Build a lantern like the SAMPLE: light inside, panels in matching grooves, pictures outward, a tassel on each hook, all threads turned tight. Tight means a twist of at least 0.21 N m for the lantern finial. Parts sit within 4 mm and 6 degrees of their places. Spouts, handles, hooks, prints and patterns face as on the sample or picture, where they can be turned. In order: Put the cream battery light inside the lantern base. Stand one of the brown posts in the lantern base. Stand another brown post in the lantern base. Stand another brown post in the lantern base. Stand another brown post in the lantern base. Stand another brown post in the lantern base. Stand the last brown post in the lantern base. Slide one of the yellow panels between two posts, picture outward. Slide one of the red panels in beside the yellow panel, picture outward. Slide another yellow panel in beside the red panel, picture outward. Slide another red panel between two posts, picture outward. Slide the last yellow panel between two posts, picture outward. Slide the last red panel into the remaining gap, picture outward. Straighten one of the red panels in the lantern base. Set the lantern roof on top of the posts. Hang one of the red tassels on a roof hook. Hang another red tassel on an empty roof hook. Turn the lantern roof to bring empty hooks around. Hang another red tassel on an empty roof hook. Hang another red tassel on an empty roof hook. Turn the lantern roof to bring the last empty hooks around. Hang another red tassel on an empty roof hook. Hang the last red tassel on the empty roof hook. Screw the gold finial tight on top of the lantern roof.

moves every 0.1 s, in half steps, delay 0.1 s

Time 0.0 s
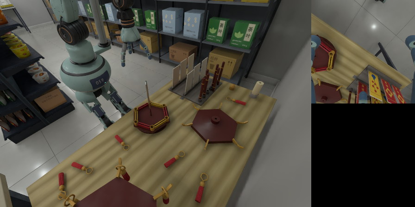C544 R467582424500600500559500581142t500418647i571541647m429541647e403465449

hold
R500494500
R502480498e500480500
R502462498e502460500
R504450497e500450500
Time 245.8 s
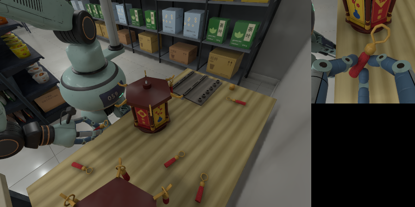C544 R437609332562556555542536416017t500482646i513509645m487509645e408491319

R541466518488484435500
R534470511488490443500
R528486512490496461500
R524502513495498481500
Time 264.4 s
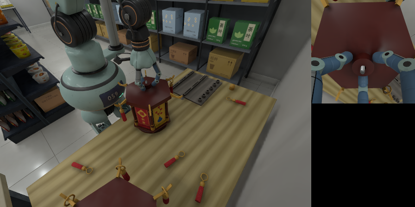C544 R485585367500600500541500591037t500473646i522513647m477513647e445447386

Rt500504500i499500500m504498500
Rt500504501m505497500
Rt500504500m500500499
Rt500503498i492495497m506497497
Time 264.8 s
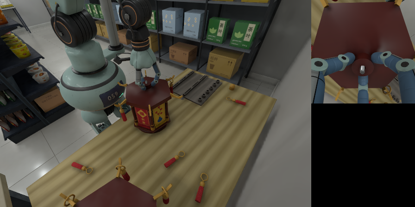C544 R485585367500600500541500591032t500477647i521512647m479512647e445447386

Rt500507496i487492494m511494494
hold
R500498500t500508497i488493495m512493495
R500492500i488493495
R500484500m512493495
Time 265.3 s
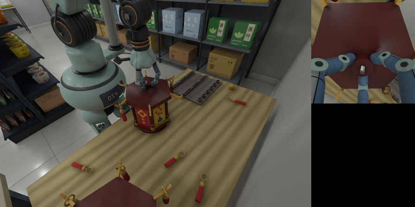C544 R485585367500600500541500591029t500477646i519511646m480511646e445447387

R500480500t500509497i487493494m513493495
R500480500t500509496
R500486500500494500500t500511496i485492493m515493494
R500496500500486500500t500512495i484491492m516492492
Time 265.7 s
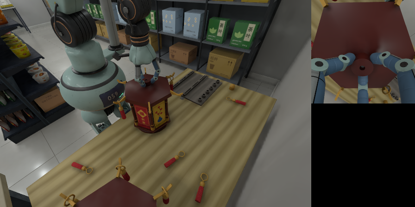C544 R485581367500600500539500592029t500477646i519511646m480511647e441446388

R500500500500476500500i483491492m517491492
R500500500500466500500m516491492
R500498500500456500500
R500498500500448500500
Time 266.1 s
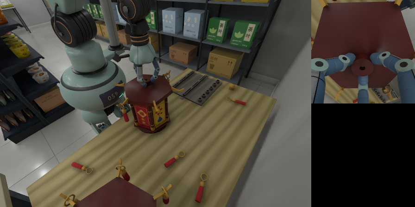C544 R485581367500600500516500599029t500477646i519511646m480511646e441446388

R500500500500442500500
R500500500500440500500
R500498500500440500500
R500498500500444500500
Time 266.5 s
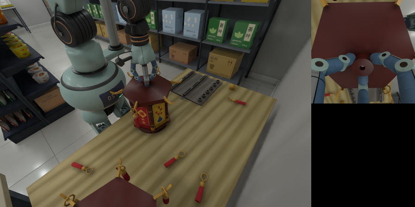C544 R485581367500600500471500596029t500477646i519511647m480511646e441446388

R500500500500452500500
R500500500500462500500
R500498500500474500500
R500500500500482500500
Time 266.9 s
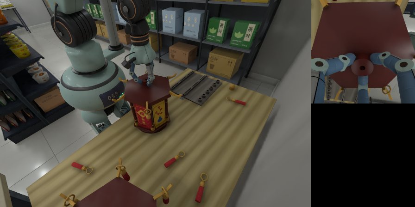C544 R485581367500600500445500583029t500477646i519511647m480511646e441446388

R500504500
R500508500500498500500
R500512500
R500518500
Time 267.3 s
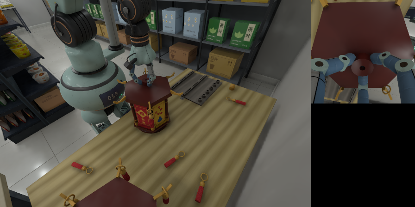C544 R485583367500600500441500581029t500477646i519511647m480511646e443447387

R500512500
hold
hold
hold
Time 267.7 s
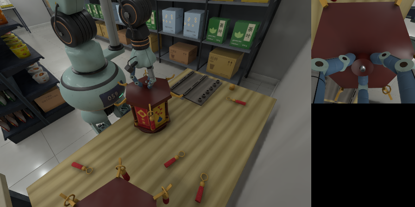C544 R485584367500600500441500581029t500477646i519511647m480511646e444447387

hold
hold
R500500500500498500500
R500504500
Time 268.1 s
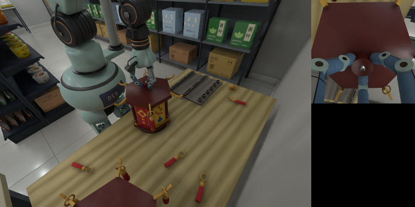C544 R485584367500600500441500581029t500477646i519511647m480511646e444447387

R500508500
hold
hold
hold
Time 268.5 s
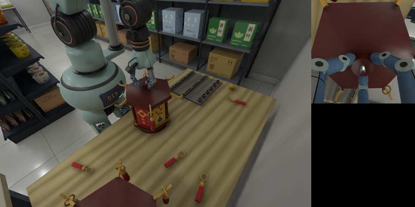C544 R485585367500600500440500580029t500477646i519511647m480511646e445448386

Rt500509496i487493494m512493494
Rt500503499i496498499m504498499
Rt500499500i501501500m499501500
Rt500497500i503502500m497502500
R500502500t500495500i504502500m496502500
Rt500491500i508505500m493504500
Rt500494500
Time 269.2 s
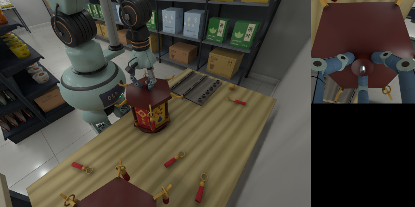C544 R485585367500600500440500580037t500473646i522513647m477513647e446448386

Ri504503500m496502500
R500496500m499501500
R502478500500502500500
R507460495500506500500
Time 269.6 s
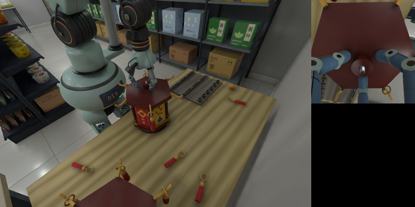C544 R485585367500600500441500580048t500468646i528516647m472516647e444447387

R520464483500518500500
R538480468500532500500
R559500449500550500500
R573514433500564500500
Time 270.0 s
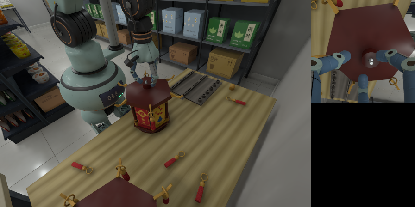C544 R491578362500600500457500590048t500468646i528516647m472516647e446448385

R576522424500570500500
R573526420500572500500
R569532419500574500500
R567536417498574500500
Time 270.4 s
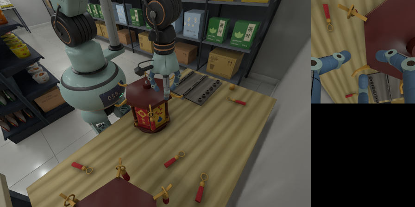C544 R507583345499600501509500600048t500468646i528516647m472516647e461457374

R561540418498574500500
R554544417498574498500
R548548416498574498500
R542550417498574498500
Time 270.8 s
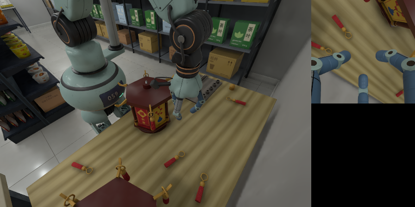C544 R520592327499600500561500579048t500468646i528516647m472516647e472470361

R539554419498574498500
R532558418498574498500
R525560420500572498500
R521562420500574498500
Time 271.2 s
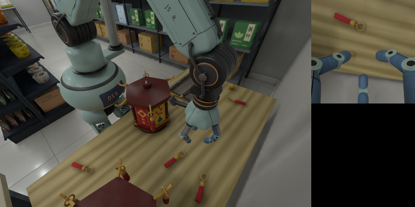C544 R528604309499600501594501534048t500468646i528516647m472516647e480486349

R515566423498574500500
R509568426498574500500
R502564433498570498500
R497560442498562498500
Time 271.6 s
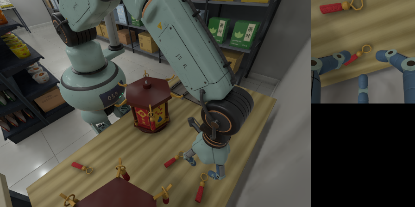C544 R531619292499600501598501479048t500468646i528516647m472516647e482505339

R496550462500542498500
R499540480500522498500
R501520492498508500500
R500506498498502500500
